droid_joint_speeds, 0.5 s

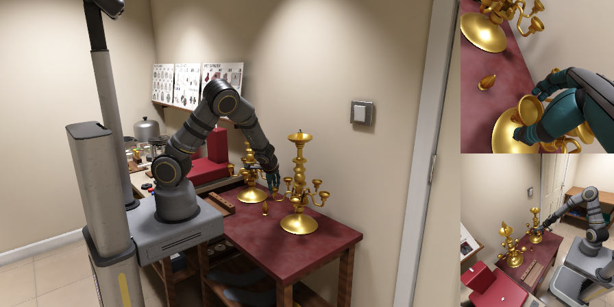R joints 45 33 42 122 51 3 -95, 491 25 175, 4 -3 -100, 86 51 2, 52, tips 13 7 105, 20 71 105, 6 71 105. Torso joints 582. Base. Camera -271 -860 704, 51 80 -31, 83 -55 -6

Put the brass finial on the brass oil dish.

[-0.52, -0.20, -0.35, -0.08, 0.02, 0.10, 0.37, 0.36, 0.000, 0.000, 0.000, 0.000, 0.000, 0.000, 0.000, 0.000, 0.000, 0.000, 0.000, 0.000, 0.000]
